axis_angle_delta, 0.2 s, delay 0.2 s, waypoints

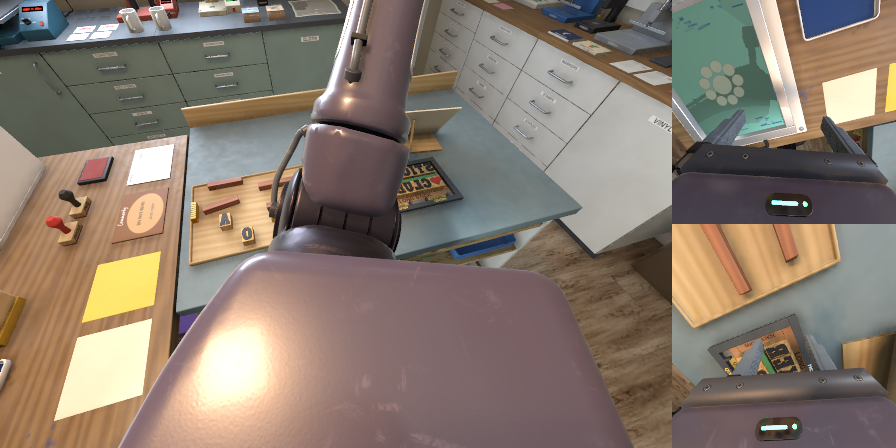R 16 -664 929, 0 0 -100, 7 -100 0, 61. L 508 70 1037, 0 0 -100, 0 -100 0, 110. Base. Head -85 53. Camera 61 -76 1424, 5 -59 -80, -100 -9 0

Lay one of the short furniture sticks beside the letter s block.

right position: 11.4 -0.3 0.0; rotation: 0.01 -0.01 -1.00 19.9; gripper: 10.6
left position: -0.1 0.0 0.1; rotation: -0.62 -0.79 0.00 0.1
base: -0.1 0.0 -0.1
head: 0.1 0.0
